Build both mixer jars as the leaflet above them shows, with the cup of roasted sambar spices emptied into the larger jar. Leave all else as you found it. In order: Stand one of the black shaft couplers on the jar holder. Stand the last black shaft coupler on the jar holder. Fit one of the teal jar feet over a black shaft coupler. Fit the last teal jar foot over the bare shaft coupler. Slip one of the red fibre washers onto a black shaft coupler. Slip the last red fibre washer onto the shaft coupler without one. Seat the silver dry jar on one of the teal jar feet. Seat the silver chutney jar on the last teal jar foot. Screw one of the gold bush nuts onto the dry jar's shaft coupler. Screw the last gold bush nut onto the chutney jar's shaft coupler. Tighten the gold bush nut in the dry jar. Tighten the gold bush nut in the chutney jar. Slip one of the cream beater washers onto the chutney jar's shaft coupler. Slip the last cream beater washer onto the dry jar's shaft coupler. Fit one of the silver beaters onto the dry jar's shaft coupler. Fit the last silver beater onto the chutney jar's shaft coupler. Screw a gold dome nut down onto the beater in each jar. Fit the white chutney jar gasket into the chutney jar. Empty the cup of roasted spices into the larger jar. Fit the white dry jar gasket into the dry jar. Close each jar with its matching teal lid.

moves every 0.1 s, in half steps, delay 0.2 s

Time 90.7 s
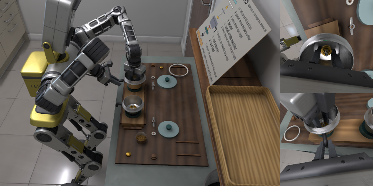C545 R475734511570570516522500402013e459643458 L495738515500600500565500424032e474670583

L500502502500626500500e501512506
L498502502500618500500
L498502502502578500500
L498502504502532500500
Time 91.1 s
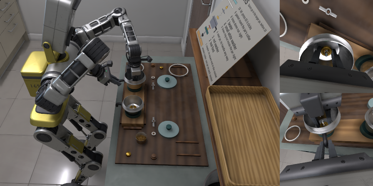C545 R475734511570569516523500403013e459643458 L495738515500600499496499400035e474673584

L500502502
hold
R500500498500500500519 L500502502502502500510
L500502502502502500509
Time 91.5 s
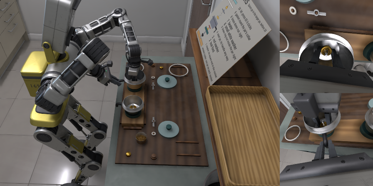C545 R475734511570569517523500403013e459643458 L495738515500600499482499402033e474673584

hold
R500500500
R500496500 L500496500
R500478500 L500482500
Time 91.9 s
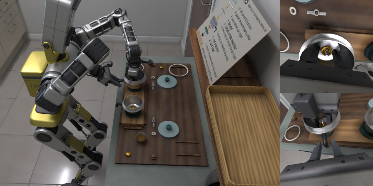C545 R475734511570569517523500403032e459643457 L495739516500600500481500402042e474673584

R500454500 L500464500
R499424494498500502500 L500448500
R496404483493496505500 L500440500
R488404452484488516500 L497444496498500498500
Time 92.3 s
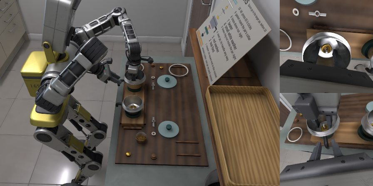C545 R475721510569570516524499403032e456638451 L495730516500600500481500402042e473671584

R482420417477478527510 L493452491498500496500
R489446394469468537500e500534333 L492460487499500494500
R504470386465462542500e515570345 L490466481497502492500
R530498389464456548500e519586375 L483470472496502485500e493472489
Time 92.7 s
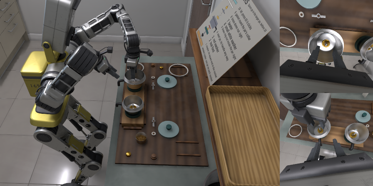C545 R472707495554583514538490408042e452636420 L494721514503600499481500402042e472666584

R552520400468452550500e523586412 L473472458494502479500e494466481
R570546418474454549500e534580454 L459482437492504469500e498462468
R580570437481458544500e542572487 L449498419489506458497
R570590458486468533500 L444518413487506454500
